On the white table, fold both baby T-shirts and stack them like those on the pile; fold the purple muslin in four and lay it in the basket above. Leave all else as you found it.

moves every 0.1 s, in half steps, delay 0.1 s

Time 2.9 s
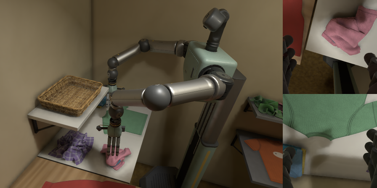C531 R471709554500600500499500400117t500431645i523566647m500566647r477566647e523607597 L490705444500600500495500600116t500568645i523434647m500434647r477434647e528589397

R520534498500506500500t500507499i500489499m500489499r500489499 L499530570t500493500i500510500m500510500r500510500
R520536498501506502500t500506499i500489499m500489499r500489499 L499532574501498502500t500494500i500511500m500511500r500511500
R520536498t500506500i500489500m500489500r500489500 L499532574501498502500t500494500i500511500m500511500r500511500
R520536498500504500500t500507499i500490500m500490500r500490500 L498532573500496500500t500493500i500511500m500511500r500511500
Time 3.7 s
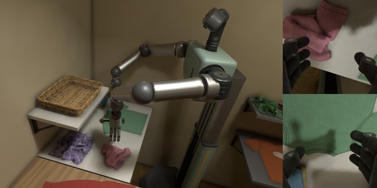C531 R478726554500600500491500400074t500449645i523540646m500540646r477540646e526617597 L488720476501600500491500600073t500551645i523460647m500460647r477460647e518603425

R519534496500506500500t500510500i500495500m500495500r500495500 L499530570t500490500i500505500m500505500r500505500
R519532496t500510500i500495500m500495500r500495500 L500530567500498500500t500490500i500505500m500505500r500505500
R512518497500502500500t500510500i500497500m500497500r500497500 L501518541t500490500
Rt500511500 Lt500489500
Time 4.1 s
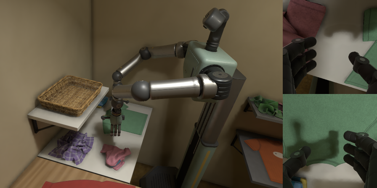C531 R482734553500600500487500401054t500459645i523531647m500531647r477531647e527622596 L487727492500600500489500599053t500541645i523469647m500469647r477469647e518610440

R501498497t500507499i500496499m500496499r500496499 Lt500496499i500503499m500503499r500503499
Rt500501500i500499500m500499500r500499500 Lt500488497i500507498m500507498r500507498
Rt500502500 Lt500498500i500500499m500500499r500500499
Rt500505499i500499500m500499500r500499500 Lt500496500i500501500m500501500r500501500
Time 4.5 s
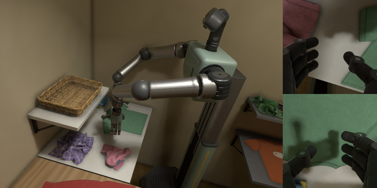C531 R482735553500600500486500401042t500468645i523527646m500527646r477527646e527622596 L487727493500600500489500599040t500532645i523474646m500474646r477474646e518611442

R504496500t500514497i500493499m500493499r500493499 Lt500501501i500497501m500497501r500497501
Rt500502500i500501500m500501500r500501500e495492496 L503496498
Rt500498501
Ri500504501m500504501r500504501
